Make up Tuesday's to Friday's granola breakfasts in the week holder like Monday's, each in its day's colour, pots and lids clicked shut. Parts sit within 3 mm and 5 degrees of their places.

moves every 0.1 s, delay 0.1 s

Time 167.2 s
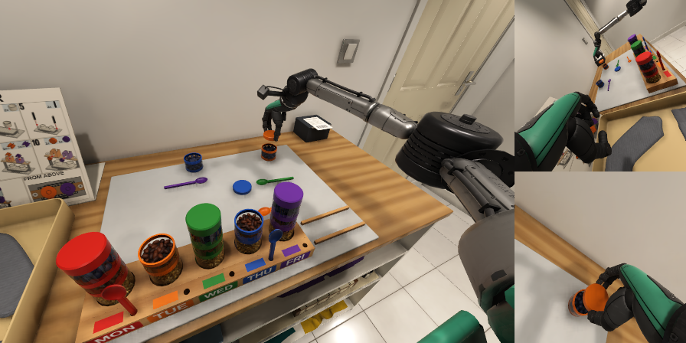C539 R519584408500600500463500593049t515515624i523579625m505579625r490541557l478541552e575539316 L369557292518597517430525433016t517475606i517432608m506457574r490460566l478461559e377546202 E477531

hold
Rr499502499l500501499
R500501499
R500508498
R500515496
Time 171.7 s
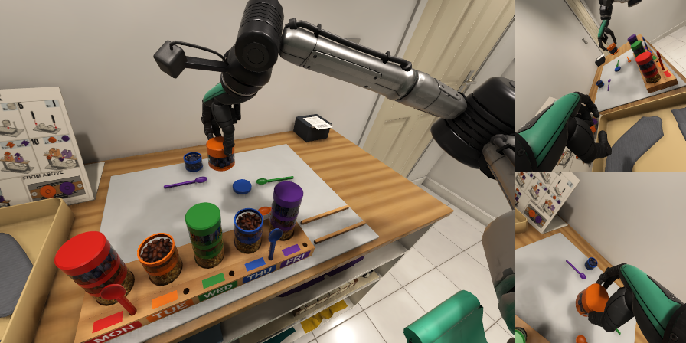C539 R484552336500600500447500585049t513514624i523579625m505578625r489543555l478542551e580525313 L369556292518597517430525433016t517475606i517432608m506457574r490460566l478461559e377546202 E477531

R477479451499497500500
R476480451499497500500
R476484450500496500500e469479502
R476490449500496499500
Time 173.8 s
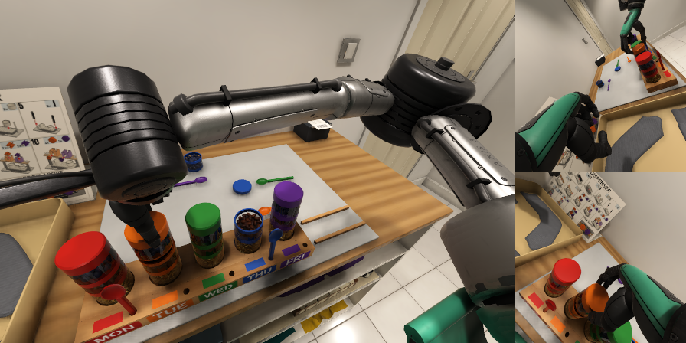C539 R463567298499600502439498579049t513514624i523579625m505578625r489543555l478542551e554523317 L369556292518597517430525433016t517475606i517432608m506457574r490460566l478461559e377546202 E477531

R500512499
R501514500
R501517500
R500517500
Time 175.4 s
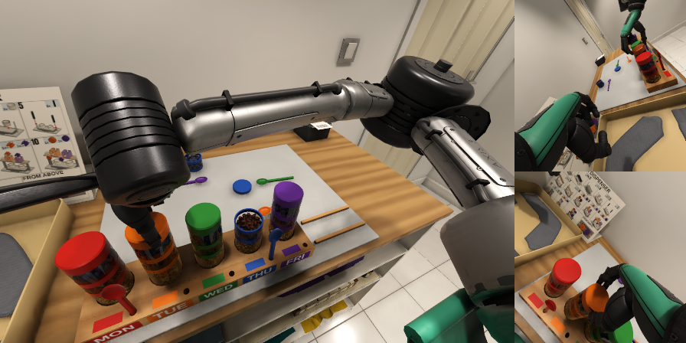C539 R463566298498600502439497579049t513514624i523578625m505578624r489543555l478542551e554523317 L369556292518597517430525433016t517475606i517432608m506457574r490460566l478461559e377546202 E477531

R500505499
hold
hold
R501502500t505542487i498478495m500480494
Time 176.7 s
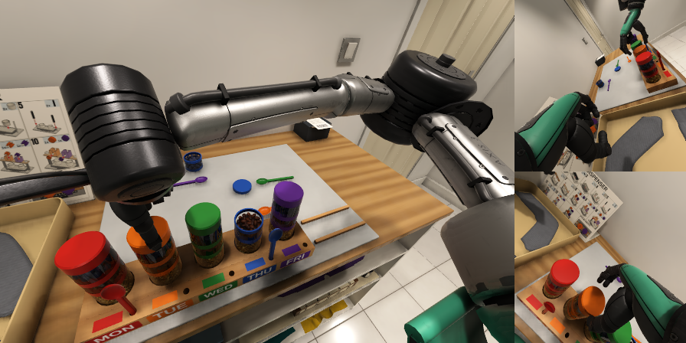C539 R464563300499600502442497581072t514502623i524590625m505590625r490542558l478540553e556521317 L369556292518597517430525433016t517475606i517432608m506457574r490460566l478461559e377546202 E477531

R521489542t501502501i500498501m501499501r500499506l501500503
R524499548499499500500i500497500r500499505
R525505551t500502500r500499505l501500502
R525508551r500500502e537512492
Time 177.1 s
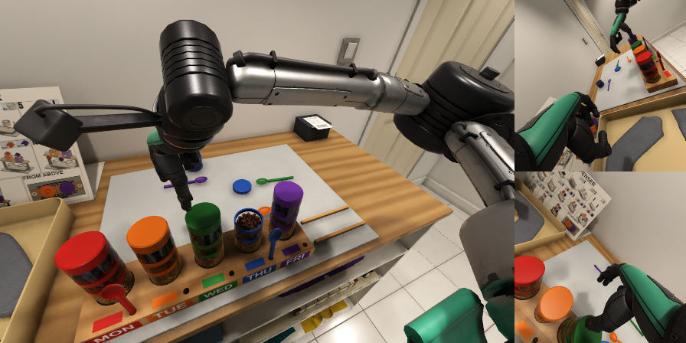C539 R473561318499600501441499581069t515504624i524588625m506589626r490540565l479540557e571525315 L369556292518597517430525433016t517475606i517432608m506457574r490460566l478461559e377546202 E477531

R525510550r500500501l500500502e533511491
R525511550l500500502e527510491
R525514549500500500500e525510491
R525517548
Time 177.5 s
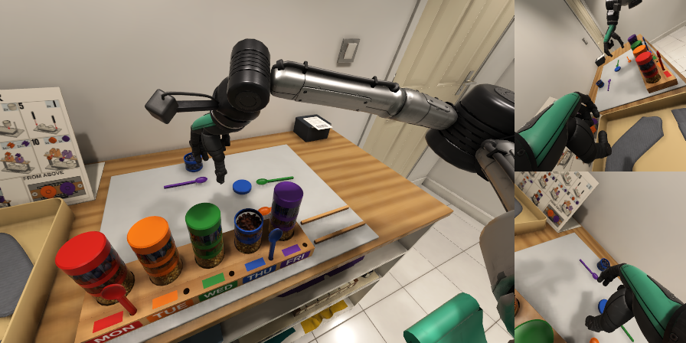C539 R484566338499600501441499581068t515505624i524588625m506589626r490540566l478540559e583529312 L369556292518597517430525433016t517475606i517432608m506457574r490460566l478461559e377546202 E477531

R524522546500499500500
R522526544
R519533539500500500500
R516539532
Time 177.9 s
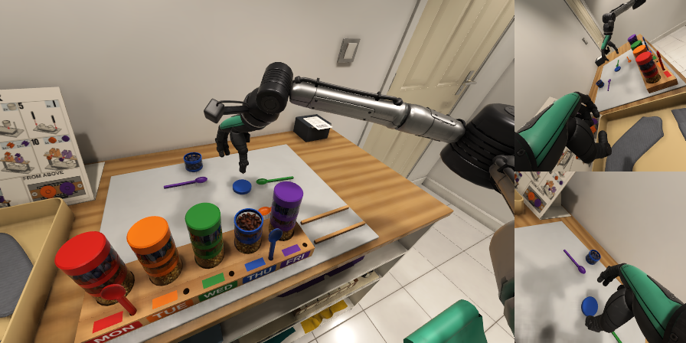C539 R493576356499600500440500580068t515505624i524588625m506589626r490540566l478540559e588535309 L369556292518597517430525433016t517475606i517432608m506457574r490460566l478461559e377546202 E477531

R511540521
R507535512
R503526505500499500500
R501518501
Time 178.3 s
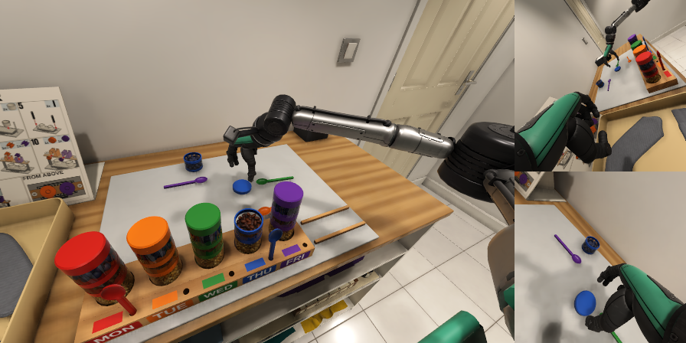C539 R497591362500600499440500580068t515505624i524588625m506589626r490540566l478540559e589540309 L369556292518597517430525433016t517475606i517432608m506457574r490460566l478461559e377546202 E477531

R500509500
hold
hold
hold
R500506501e498499501
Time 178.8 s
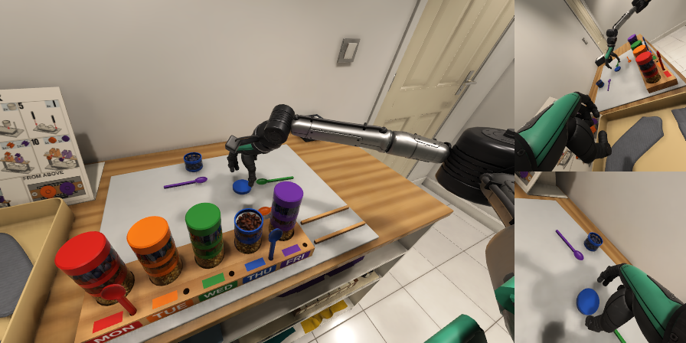C539 R497593363500600499439500580068t515505624i524588625m506589626r490540566l478540559e589541309 L369556292518597517430525433016t517475606i517432608m506457574r490460566l478461559e377546202 E477531

R500513501e498500501
R500519501
R500521500
R500518500
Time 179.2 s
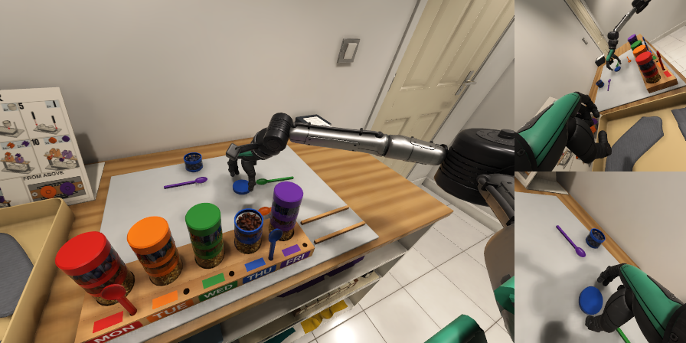C539 R496600363500600499439500580068t515505624i524588625m506589626r490540566l478540559e589542309 L369557292518597517430525433016t517475606i517432608m506457574r490460566l478461559e377546202 E477531

R500512500
R500505500
R500502500
hold
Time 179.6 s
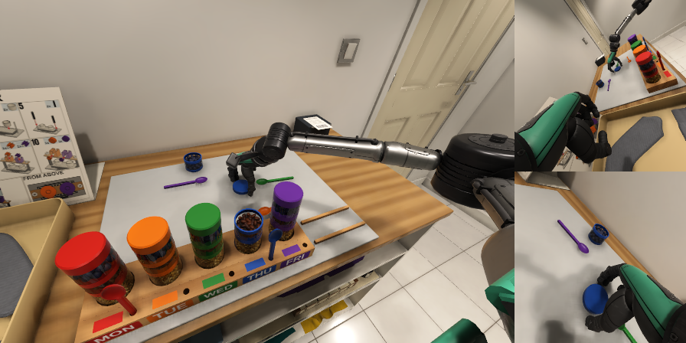C539 R496603363500600499439500580068t515505624i524588625m506589626r490540566l478540559e588544309 L369557292518597517430525433016t517475606i517432608m506457574r490460566l478461559e377546202 E477531

hold
Rt500503500i500497500m500497500
R500499500500499500500t500509500i500491500m500492500
R500499500500498500500t500513500i500487500m500488500
R500499500500498500500t500512500i500488500m500488500
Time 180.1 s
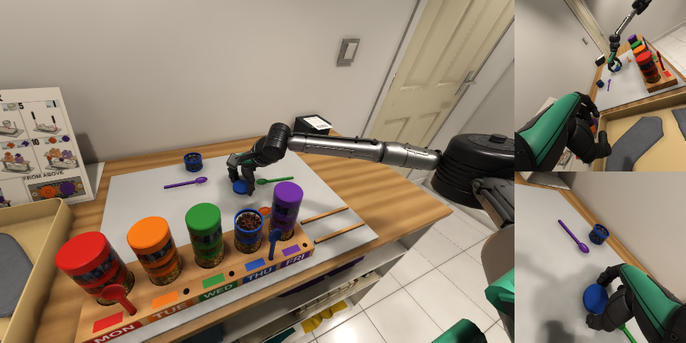C539 R496604363500600499439500579057t515511624i524582625m506583626r490540566l478540559e588544309 L369557292518597517430525433016t517475606i517432608m506457574r490460566l478461559e377546202 E477531

Rt500499500i500501500m500491500
R500499500501499500500t502519498i499492499m500493498r500500499l501500499
R499492500t504540489i498483496m499485494r500500497l501500498
R495484502t505555479i498474494m499477491l501500497
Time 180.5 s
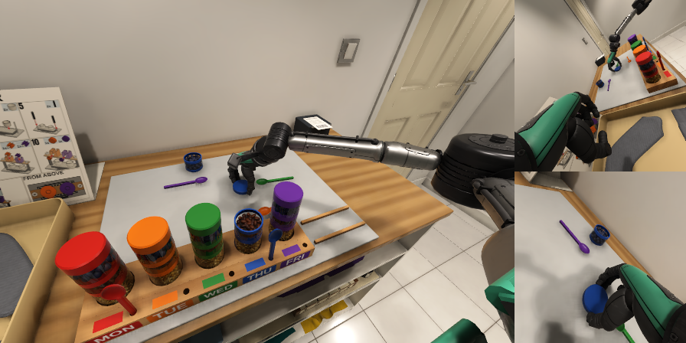C539 R496603363500600500437500578051t515513624i524579625m506579626r490540565l479540558e588543309 L369557292518597517430525433016t517475606i517432608m506457574r490460566l478461559e377546202 E477531

R484478509t505552480m499476491r500500497
R471476516t505552478i497470492m500473490r500500497l500500498
R461475521t506552479l500500498
R457477523500501500500r500500497l500501498e454491517
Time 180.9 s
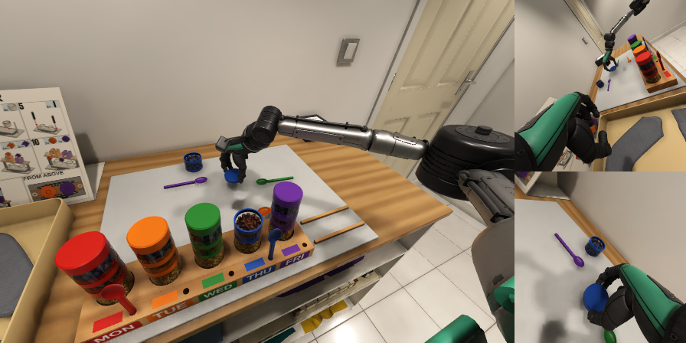C539 R488595368500600500437500578049t515515624i524579625m506579625r490540562l479540555e583542312 L369556292518597517430525433016t517475606i517432608m506457574r490460566l478461559e377546202 E477531

R456478524e451490514
R457480525501501500500t506552478r500501497l500501498
R457481524501501500500
R458484523
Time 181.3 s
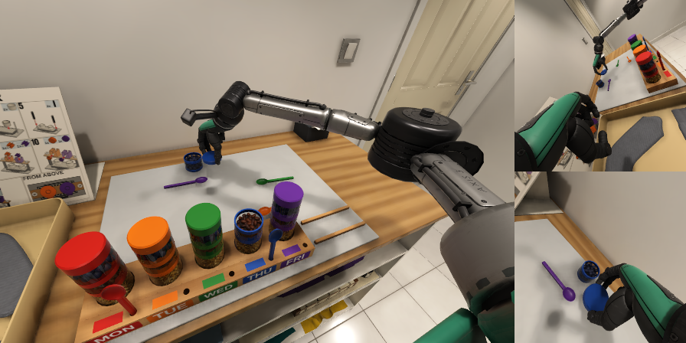C539 R469585379500600499438501579049t515515625i524579625m506579625r490541558l478541553e557538319 L369556292518597517430525433016t517475606i517432608m506457574r490460566l478461559e377546202 E477531

R462489521501501500500r500501498l500501498
R469494518
R480501512501501500500
R489505507r500501499
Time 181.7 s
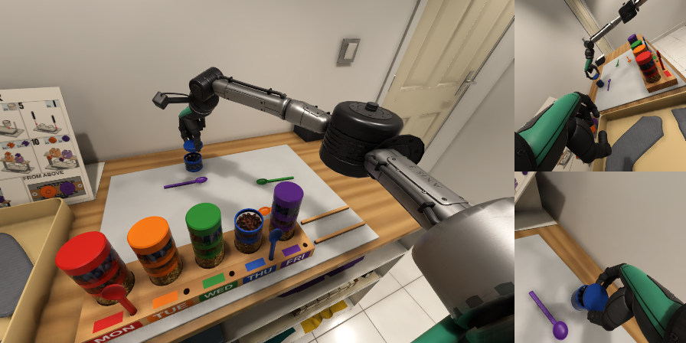C539 R456582386500600499439501579049t515515624i524579625m506579625r490542557l478542551e542537318 L369557292518597517430525433016t517475606i517432608m506457574r490460566l478461559e377546202 E477531

R496505503501501500500
hold
hold
hold
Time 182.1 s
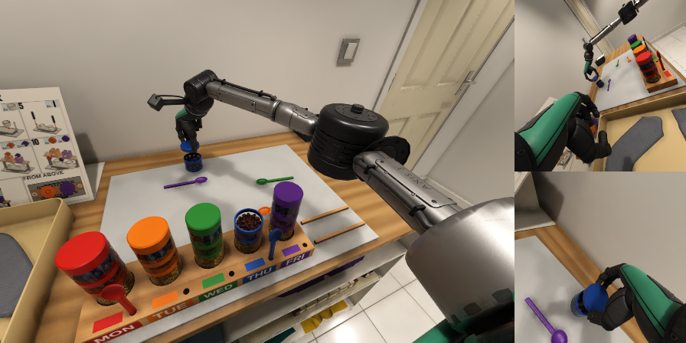C539 R454584387501600500439500580049t515515624i524579625m506579625r490542556l478542551e536538317 L369557292518597517430525433016t517475606i517432608m506457574r490460566l478461559e377546202 E477531

hold
hold
R501500501
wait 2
R500499500
hold
R500501500
R500508499
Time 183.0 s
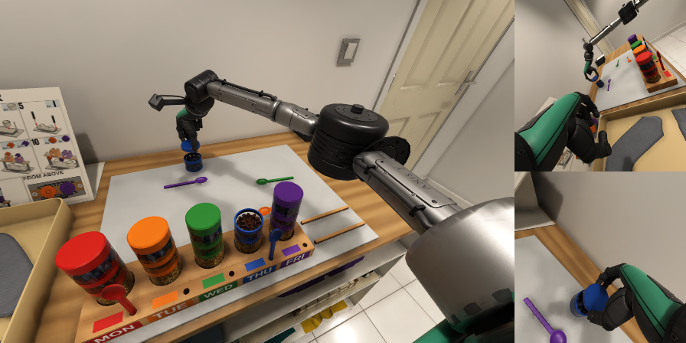C539 R455584388501600500440500580049t515515624i524579625m506579625r490542556l478542551e536538317 L369557292518597517430525433016t517475606i517432608m506457574r490460566l478461559e377546202 E477531

R500516499
R501519499
R501518500
R501515500
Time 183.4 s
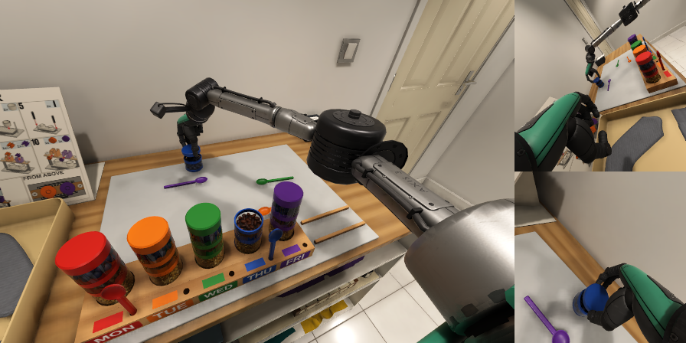C539 R454589388501600500440500580049t515515624i524579625m506579625r490542556l478542551e537540317 L369557292518597517430525433016t517475606i517432608m506457574r490460566l478461559e377546202 E477531

R500513499
R500514499e500503500
R500517499
R500522500
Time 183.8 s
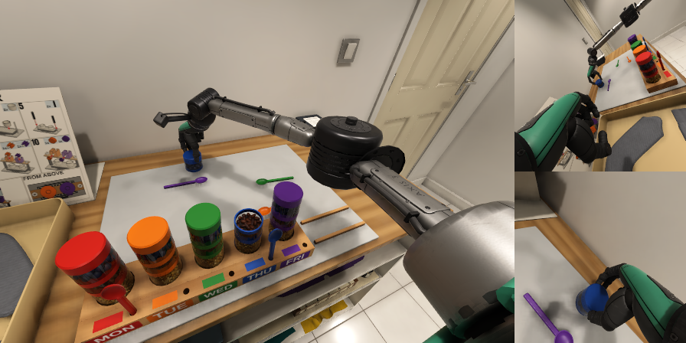C539 R454593388500600501439500580049t515515624i524579625m506579625r490542556l478542551e536542317 L369556292518597517430525433016t517475606i517432608m506457574r490460566l478461559e377546202 E477531

R500526500
R501525500499500499500i497472493r499501500
R501523499
R501517499
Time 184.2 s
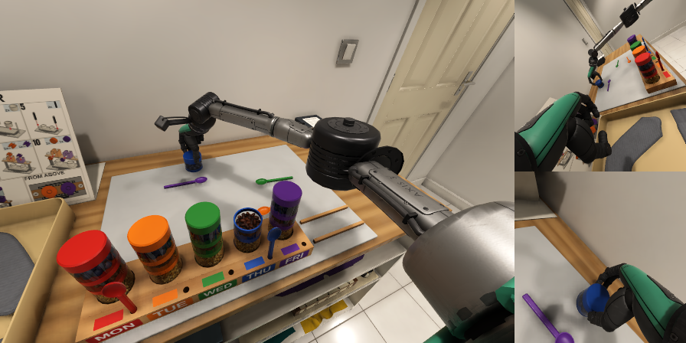C538 R454595389498600502440497580049t514514624i525577625m506578624r490543556l478542551e536543318 L369556292518597517430525433016t517475606i517432608m506457574r490460566l478461559e377546203 E477531

R501509499
R501501500
R501493499
R501488499
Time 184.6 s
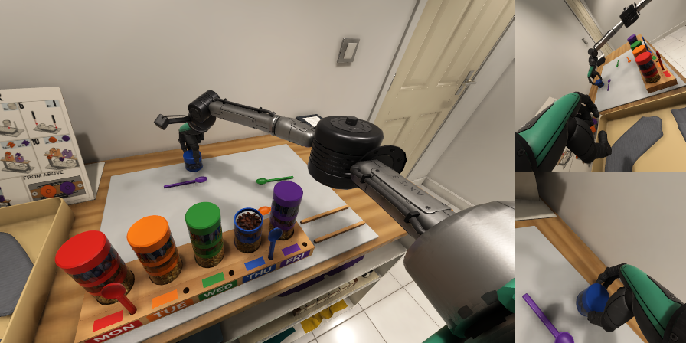C539 R455594388500600501440499580049t515514624i525578625m506578624r489543556l478542551e537542317 L369556292518597517430525433016t517475606i517432608m506457574r490460566l478461559e377546202 E477531

R500485499
R500490499
hold
hold
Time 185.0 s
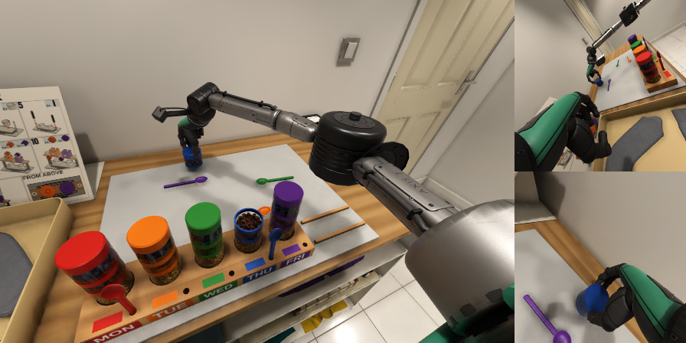C539 R455590388500600500440500580049t515514624i525578625m506578624r489543556l478542551e537541317 L369556292518597517430525433016t517475606i517432608m506457574r490460566l478461559e377546202 E477531

hold
R502491496
R504482491500499500500
R510473480500496500500e527485504
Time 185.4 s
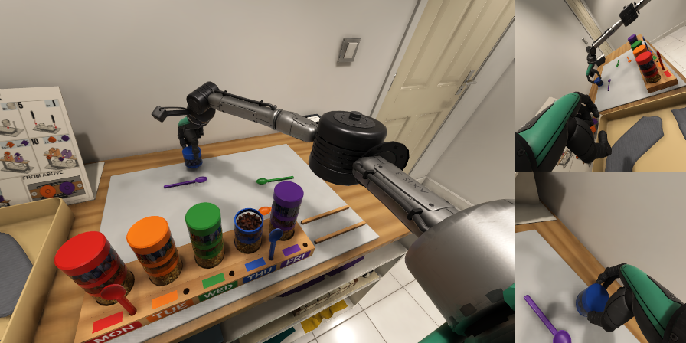C539 R455588386500600500440500580049t515514624i525578625m506578624r489543556l478542551e540539318 L369556292518597517430525433016t517475606i517432608m506457574r490460566l478461559e377546202 E477531

R516470468500493500500
R521468460500491500500
R522470456499489500500
R523471455499488500500
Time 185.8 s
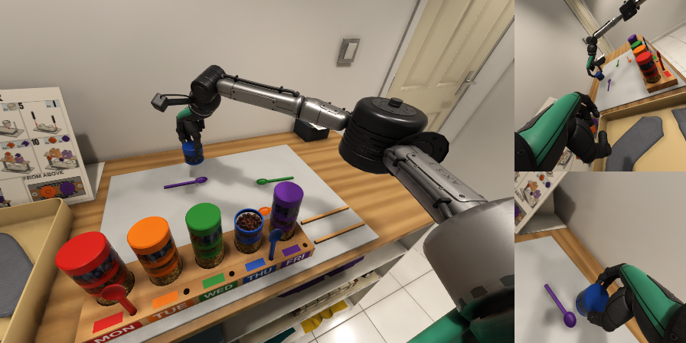C539 R461576374500600501432499573049t515514624i525578625m506578624r489543556l478542551e556534319 L369556292518597517430525433016t517475606i517432608m506457574r490460566l478461559e377546202 E477531

R523471454499487499500e538489495
R523471453499487499500e536489493
R523472453499487500500e533490492
R523473453499487500500
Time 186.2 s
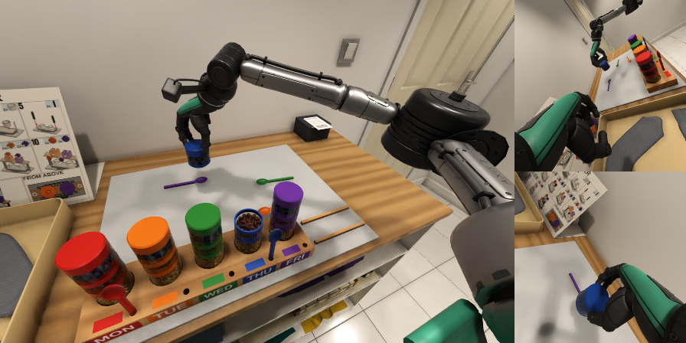C539 R470565355500600501420499560049t515514624i525578625m506578624r489543556l478542551e572530316 L369557292518597517430525433016t517475606i517432608m506457574r490460566l478461559e377546202 E477531

R523473453499488500500
R523474453499488499500
R523476454499488499500
R520481459499490500500e522493489
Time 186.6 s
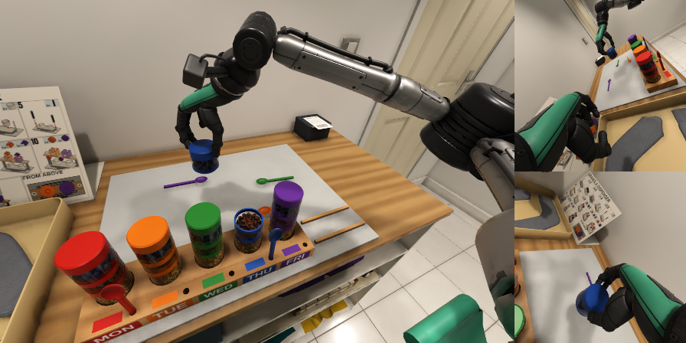C539 R478555338500600501412499548049t515514624i525578625m506578624r489543556l478542551e580528313 L369556292518597517430525433016t517475606i517432608m506457574r490460566l478461559e377546202 E477531

R517486465499494500500e518494490
R512494475499497500500
R507501484
R503504493
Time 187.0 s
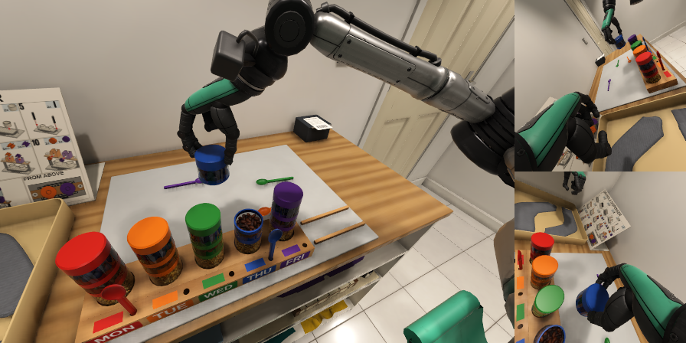C539 R485550324499600501408499539049t515514624i525578625m506578624r489543556l478542551e588527309 L369557292518597517430525433016t517475606i517432608m506457574r490460566l478461559e377546202 E477531

hold
R500499500
hold
hold
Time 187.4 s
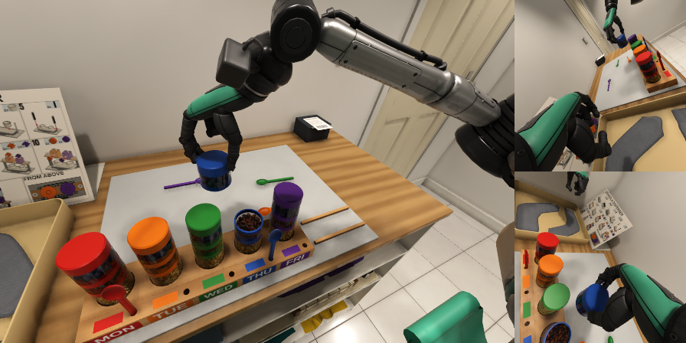C539 R485551322500600500408499539049t515514624i525578625m506578624r489543556l478542551e589528308 L369557292518597517430525433016t517475606i517432608m506457574r490460566l478461559e377546202 E477531

hold
B497497500
B489491500
B478482500
B469476500
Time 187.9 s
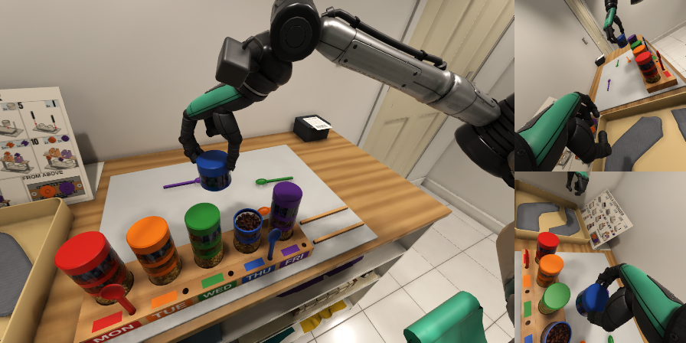C539 R486551322500600500408500539049t515514624i525578625m506578624r489543556l478542551e592527307 L370558292519597516430525433016t517475606i517432608m506457574r490460566l478461559e380546200 E477531

B467474500
B473478500
B484487500
hold
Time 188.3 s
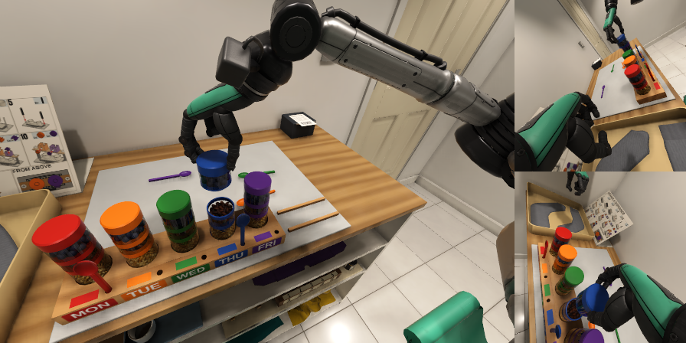C538 R485551322499600501408499539049t515514624i525578625m506578624r489543556l478542551e587528310 L369556292518597517429525434016t517475606i517432608m506457574r490460566l478461559e375546203 E477531

hold
hold
hold
hold
